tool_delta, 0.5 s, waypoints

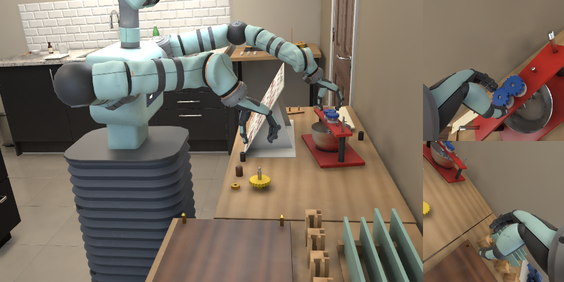R 87 353 899, 0 100 0, 100 0 6, 46, tips 12 10 105, 20 68 106, 5 69 105. L 393 443 1384, 0 100 1, -100 0 1, 43, tips 13 -11 104, 20 -66 105, 5 -67 105. Base. Camera 605, -3 36 93, 100 7 0

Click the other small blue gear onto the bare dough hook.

R500499500500500500501t500500500i500500500m500499500 L500528504500500500507t500503500i500495500m500496500 B500500500
